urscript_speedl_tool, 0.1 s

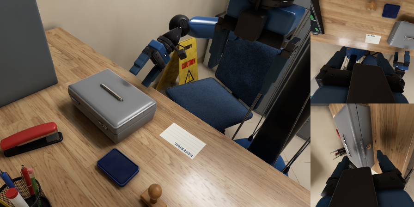R -16 443 614, -56 59 -59, 41 81 42, 86. L 168 215 331, 0 100 0, -73 0 69, 94. Camera 533, 5 67 74, 100 -7 0

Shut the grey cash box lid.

speedl(in_tool([-0.004, -0.079, -0.188, -0.24, -0.01, 0.00]), a=5) # right
rq_move(1) # right
speedl(in_tool([-0.004, -0.003, -0.001, 0.00, 0.00, 0.00]), a=5) # left
rq_move(0) # left
